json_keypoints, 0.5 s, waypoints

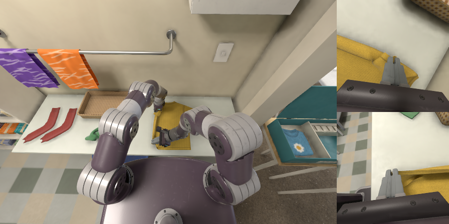R 318 91 46, 0 73 -68, 100 0 -1, 3. L 552 92 59, 10 21 -97, 98 17 14, 4. Base. Head 0 57. Camera 13 0 878, 54 0 -84, 0 -100 0
{"right": {"points": [318.3, 3.7, 127.8, 306.4, 91.5, 46.0, 329.5, 91.4, 45.8]}, "left": {"points": [539.9, 66.7, 175.9, 563.7, 93.6, 60.7, 540.7, 89.7, 57.5]}, "base": [0.0, 0.0, 0.000], "head": [0.002, 1.001]}

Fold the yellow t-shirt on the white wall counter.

{"right": {"points": [318.5, -15.6, 114.5, 308.4, 77.1, 38.3, 328.9, 76.9, 38.1]}, "left": {"points": [535.8, 17.2, 161.4, 561.8, 52.7, 49.3, 541.5, 52.5, 46.4]}, "base": [0.1, -0.2, 0.000]}
